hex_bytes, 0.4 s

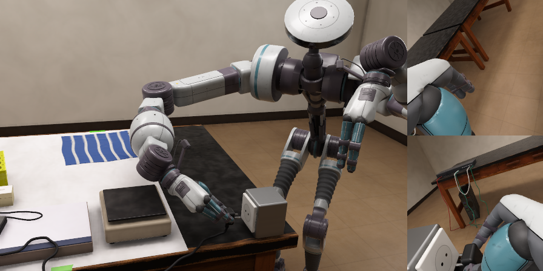R 90 629 1014, 79 60 12, 19 -5 -98, 16, tips 21 32 153, 23 81 154, 9 56 79. L 376 391 936, 0 100 0, 47 0 89, 119, tips 22 14 152, 30 -130 154, 6 -130 154. Camera 693, 2 36 93, 100 -4 0

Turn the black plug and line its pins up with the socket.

80C7FD81F7FD8197F7FF48008008008008008008008008007FF800800800800800000800800800800800800800800800
